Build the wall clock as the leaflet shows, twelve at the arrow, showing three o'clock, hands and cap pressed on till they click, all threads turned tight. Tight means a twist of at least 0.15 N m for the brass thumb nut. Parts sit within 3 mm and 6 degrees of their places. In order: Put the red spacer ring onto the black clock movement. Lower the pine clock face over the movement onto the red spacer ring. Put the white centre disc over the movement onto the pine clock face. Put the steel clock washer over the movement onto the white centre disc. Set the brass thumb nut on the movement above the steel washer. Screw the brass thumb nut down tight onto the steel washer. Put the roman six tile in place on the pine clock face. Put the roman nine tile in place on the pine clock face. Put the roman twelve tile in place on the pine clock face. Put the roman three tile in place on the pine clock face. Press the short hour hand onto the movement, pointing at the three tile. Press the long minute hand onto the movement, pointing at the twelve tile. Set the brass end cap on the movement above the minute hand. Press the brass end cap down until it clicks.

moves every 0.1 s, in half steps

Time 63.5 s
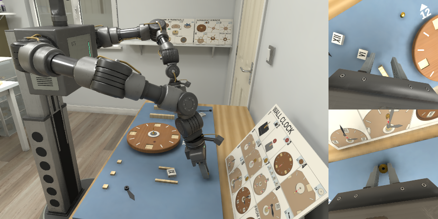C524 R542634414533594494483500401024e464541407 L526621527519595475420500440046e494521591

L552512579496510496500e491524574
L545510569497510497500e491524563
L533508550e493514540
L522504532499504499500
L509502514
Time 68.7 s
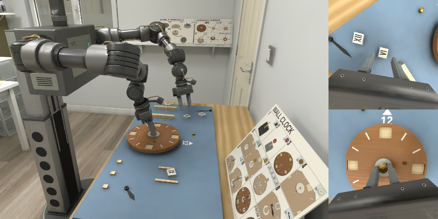C524 R491624477534594503510500400024e471531420 L535623540519594472417500445046e492525604

Re502490504
R500500500500500500500
hold
R499498501500500503500
R499500499499500510500
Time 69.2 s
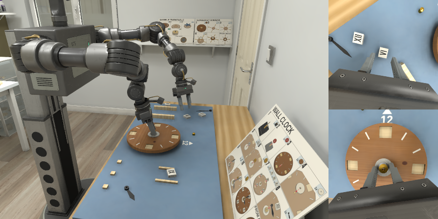C524 R491624477533595503510500400034e471530421 L535623540519594472417500445046e492525604

R499500499498500520500
R499502499497500527500
R499502501495500531500
R497502500497500533500
R497500500497500530500
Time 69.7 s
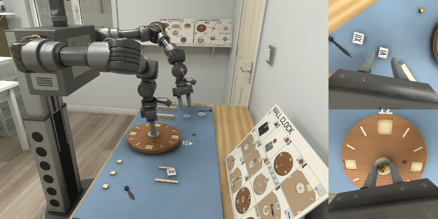C524 R491625476508600501510500400034e472529423 L535623540519594472417500445046e492525604

R497498500498500523500
R499498501499476513500
R500500500499434504500
R500500500499400501500
R500500500500386500500
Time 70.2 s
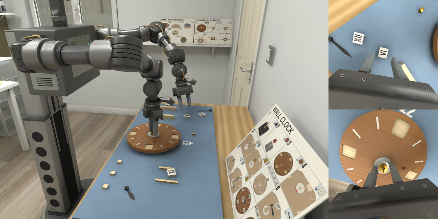C524 R491625477500600500554500416034e473527426 L535623540519594472417500445046e492525604

R500500500500384500500e502474513
R499500499500384500500
R500498500500384500500
R499500499500384500500
R500500500500384500500
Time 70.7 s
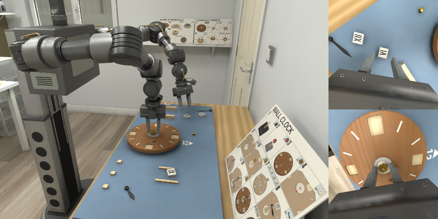C524 R491625476500600499600500499034e473521429 L535623540519594472417500445046e493525604

R500500500500386500500
R500500500500384500500e499474516
R500498500500382500500
R499500499500406500500
R500498500501450501500
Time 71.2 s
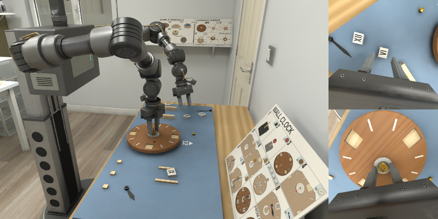C524 R491625476500600500564500577034e473516432 L535623540519594472417500445046e492525604

hold
R500500500500498500500
hold
hold
hold
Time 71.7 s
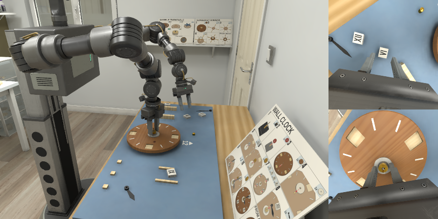C524 R491625477500600500561500579034e473516432 L535623540519594472417500445046e492525604

R500498500500500500466
hold
hold
hold
R500500500500508500500
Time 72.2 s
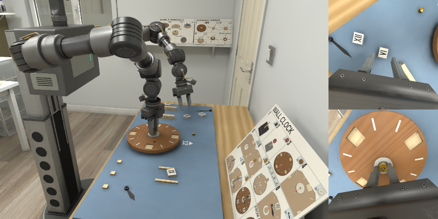C524 R491625476500600500561500579024e473516432 L535623540519594472417500445046e492525604

R500500500500546500500
R500500500500590500500
R500500500500616500500
R499500501500622500500e499520483
R499500501500622500500
